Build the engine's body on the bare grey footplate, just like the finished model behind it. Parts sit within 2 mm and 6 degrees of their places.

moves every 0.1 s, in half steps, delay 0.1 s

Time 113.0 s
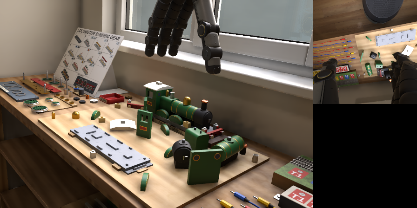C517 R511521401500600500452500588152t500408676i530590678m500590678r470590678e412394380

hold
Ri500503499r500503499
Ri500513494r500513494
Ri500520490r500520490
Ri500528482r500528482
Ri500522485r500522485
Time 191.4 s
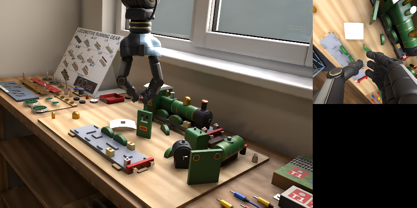C517 R489562458506600501599494516008t500484676i530512677m500515678r470512677e431405405

R521588370500436500500t500504499m500494498e561542415
R517580388500444500500t500503499e555544424
R515566412500456500500t500502499i500501500r500501500e545538440
R508542446498474500500m500495498e526526464
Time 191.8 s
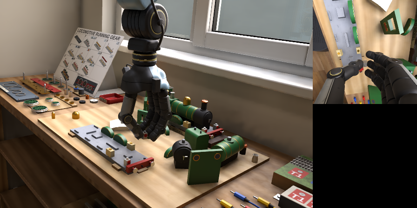C517 R493579433504600504583494556008t500484676i530511677m500516679r470511677e443413387

R504520472498488498500t500501500
R502506492i500501501r500501501
R500502498500498500500t500502499i500501500m500495498r500501500
R500500500500500500500t500503499
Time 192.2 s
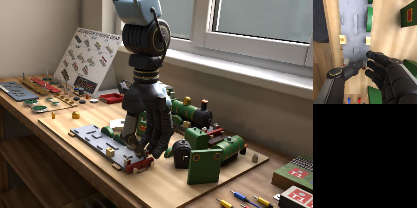C517 R494585425505600504575494566008t500483676i530512678m500515678r470512678e446416382

hold
hold
Rt500504499
R500500500i500499500m500495498r500499500
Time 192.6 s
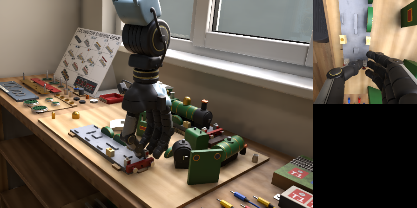C517 R494585425505600504575494566008t500483676i530513677m500515678r470513677e446416382

R500502502498502500500
R500504502498504500500
R500508502t500503499
R500508500i500501500
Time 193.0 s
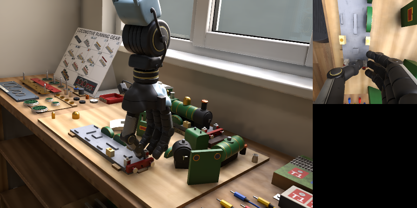C517 R494586426505600503576494565008t500484676i530512677m500515678r470512677e446416384

R500506500t500502499r500501500
R500504500m500496498
Rm500496499
R500502500
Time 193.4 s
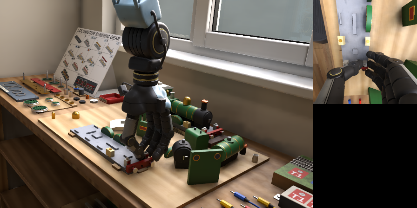C517 R494587426505600503576494565008t500483676i530513677m500515678r470512677e447417384

Rt500504499i500499500m500495499
Rm500494498r500499500
hold
Rt500502499m500496499
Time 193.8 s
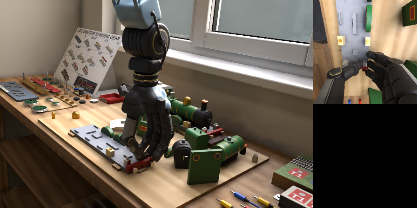C517 R494587426505600503576494565008t500484676i530512677m500515679r470513677e447417385

R500502500t500501500m500499500r500501500
R500504500t500499500i500501500m500501500
Ri500502500r500502500
Rt500498500m500501500r500502500
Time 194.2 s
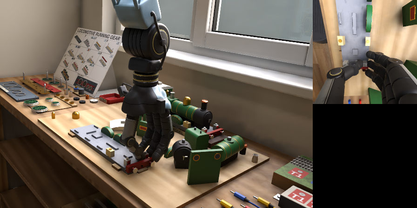C517 R494587426505600503576494565009t500484676i530512677m500516679r470512677e447417385

Ri500502500m500501500r500502500
Rt500495500i500504500m500504499r500504500
Rt500494500
Rt500493501m500503500
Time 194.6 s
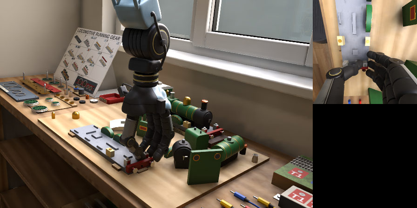C517 R494587426505600503576494565012t500483675i530514677m500518679r470515677e448417385

Rt500494501
Rt500494501
hold
R500498500
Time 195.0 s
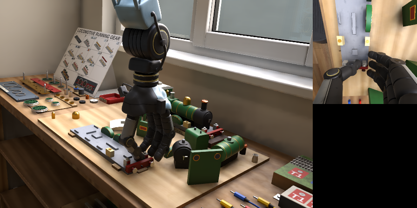C517 R494587426505600503576494565020t500478675i530517677m500521679r470517677e448417385

R500490502500502500500t500495501i500502500m500501500r500502500
R502470512500512502500t500493501i500506501m500504500r500506501
R506442526502526502500t500494500i500510501m500507500r500510501
R514420546502548502500t500493500i500512501m500510500r500512501
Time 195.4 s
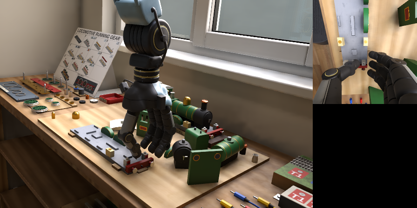C517 R495584427504600503579495561027t500472676i530520678m500523679r470520678e446416385

R515412564502568502500t500492499i500513500m500511499r500512500
R519420580504582502500t500490500i500512500m500511500r500512500
R521434588504588502500t500491500i500510500m500509500r500510500e471478562
R525458588504592502500m500506500
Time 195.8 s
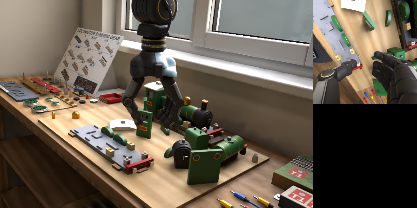C517 R499566442504600503599495509051t500462676i530536678m500536678r470536678e436407395

R525482590504592502500
R523508588506590500500
R521524584506588498500
R521542580504586498500
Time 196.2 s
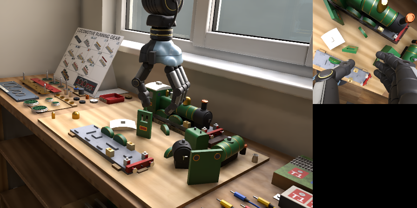C517 R504566460505600504585497448057t500459676i530539678m500539678r470539678e436410412

R521556580504582498500
R521568576504578498500
R517566564504568496500
R514558550502552496500e511544570
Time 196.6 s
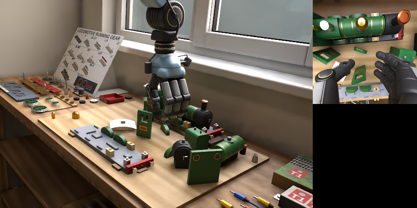C517 R508578475507600502546499411057t500459676i530539678m500539678r470539678e440420431

R508538530502532496500
R504520512500516498500
hold
hold
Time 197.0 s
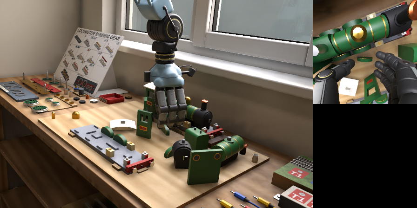C517 R509583479508600502532499405057t500459676i530539678m500539678r470539678e441424437

hold
hold
R502508498
R502516498
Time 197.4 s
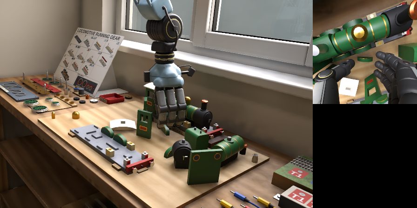C517 R509583479509600502532499405057t500459676i530539678m500539678r470539678e441424438

R502522498
R500522498
R500520500
R500518500
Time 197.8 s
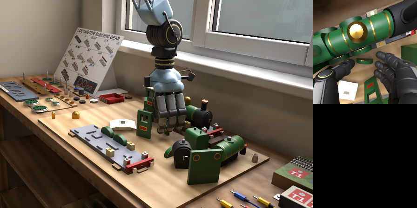C517 R509588479509600501532499405057t500459676i530539678m500539678r470539678e443426439

R500514500
R500510500
R500506500
R500502500
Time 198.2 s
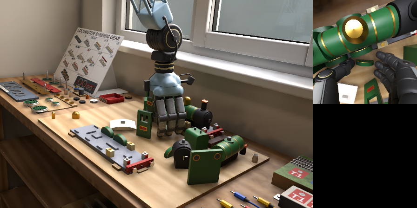C517 R509590479509600502532499405057t500459676i530539678m500539678r470539678e444428440

hold
Rt500504500i500496500m500496500r500496500
Rt500505500i500495500m500495500r500495500
Rt500505500i500495500m500495500r500495500
Rt500501500i500499500m500499500r500499500
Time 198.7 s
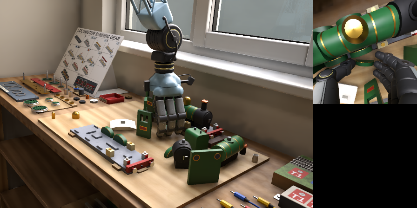C517 R509590479509600501532499405051t500462676i530536678m500536678r470536678e444428440

Rt500504499i500498499m500498499r500498499
Rt500504499m500497499
hold
Ri500499500r500499500
R500500498
R500500494500496498500
R502500486500490498500
R502500474500482500500
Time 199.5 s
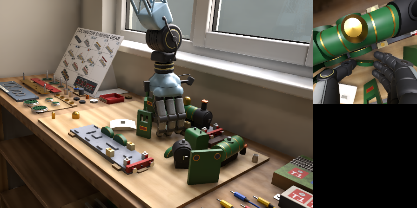C517 R509590478509600502534498406047t500464676i530533677m500535678r470533677e444428440

R504500464500474502500
R504500458500470500500
R504500458500470500500
R504500460500472500500
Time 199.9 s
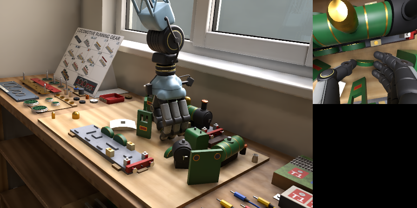C517 R510590471509600503550498414047t500464676i530533677m500535678r470533677e447426433

R504500466500476502500
R502500480500484500500
R500500490500492500500
hold
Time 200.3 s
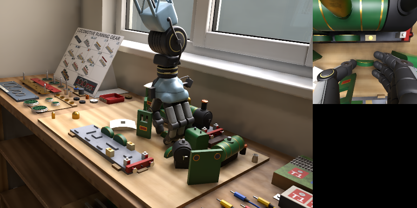C517 R510590465508600504563498422047t500464675i530533677m500535678r470533677e449426425

Rt500501500m500498500
Rt500499500m500499500
Ri500501500m500501500r500501500
Rt500499500m500501500
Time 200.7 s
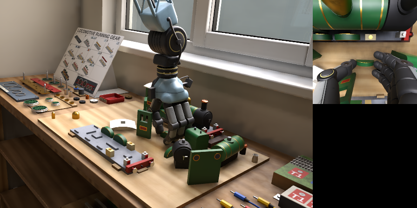C517 R510590465508600504563498422048t500464676i530533677m500535678r470533677e449426425

Rt500499500i500502500m500502500r500502500
Rt500498500i500502500m500502500r500502500
Rt500494500i500506500m500505500r500505500
Rr500505500
Ri500505500m500502500
hold
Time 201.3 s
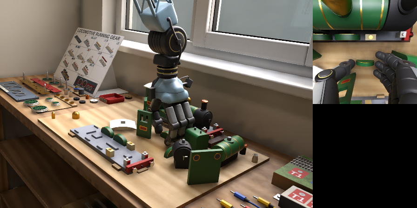C517 R510590465508600504563498422058t500459675i530538677m500540678r470538677e449426425

hold
Rr500501500
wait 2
R500492500500496500500
R500482500500490500500t500501500i500499500m500498500r500499500
R500456500498474500500i500500501m500499500r500500501e492478464
R500432500498456502500t500503500i500499501m500498500r500499501e488468448
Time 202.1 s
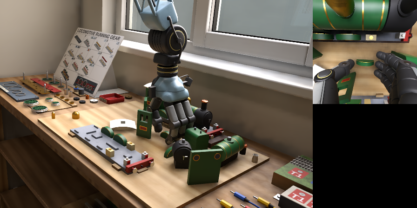C517 R510588465508600505566498425058t500458675i530540677m500540678r470540677e448423422

R502414498496434502500t500501500e485464436
R502410498494418500500t500504500i500496500m500495500r500496500e483466434
R502420500494408500500t500504500i500495500m500495500r500495500
R502436500494406500500t500506500i500493500m500494500r500493500
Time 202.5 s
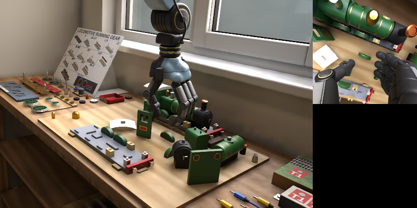C517 R511571465506600504593496464053t500460676i530538678m500537678r470538678e445416410

R502476500494406500500t500508500i500492500m500495500r500492500
R502514500494408498500t500510500m500494500
R502552500496412498500t500510500i500494500m500495500r500495500e546538472
R502570500498422496500t500504500i500494500m500495500r500495500e552548478
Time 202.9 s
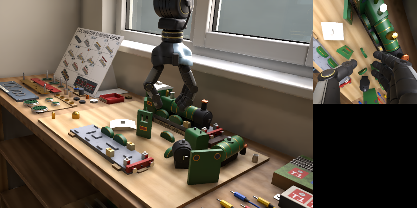C517 R511567465505600504598494521040t500467676i530531678m500531678r470530678e447417404

R500574500498442496500t500504500i500495500m500495500r500495500e548548488
R500564500498462498500i500496500m500495500r500495500e536540498
R498542502500480498500i500499500m500499500r500499500
R500524498500492500500t500504499i500498499m500499499r500498499
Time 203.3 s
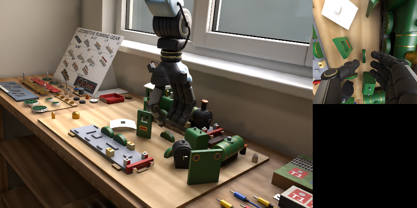C517 R511580465505600504580493560028t500473676i530525678m500525678r470525678e456426401

Rt500499500i500499500m500499500r500499500
R500502500t500502500i500498500m500498500r500498500
Rt500502500i500498500r500498500
hold
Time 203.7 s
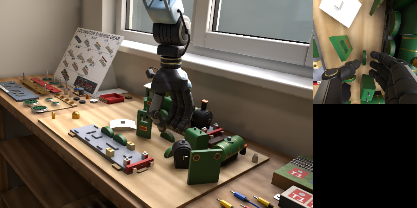C517 R511583465505600505577493563025t500475675i530523678m500523678r470523678e458428401

Rt500499500i500501500r500501500
R500504500i500501500r500501500
R500510500
R500516500
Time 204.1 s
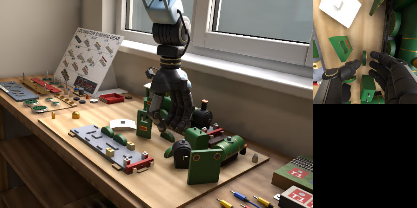C517 R511584466505600505577493563024t500475675i530523678m500523678r470523678e458429402

R500520500
R500520500
R500520500
R500516500t500502500i500497500m500497500r500497500
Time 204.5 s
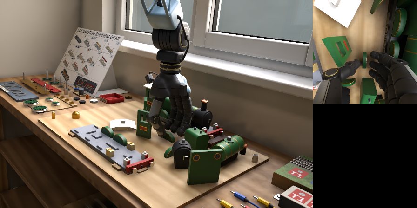C517 R511588465505600504577493563025t500475675i530523678m500523678r470523678e460431403

R500512500t500506500i500495500m500496500r500495500
R500506500502500500500m500496500
Ri500495500m500496500r500495500
Rt500504500i500495500m500496500r500495500
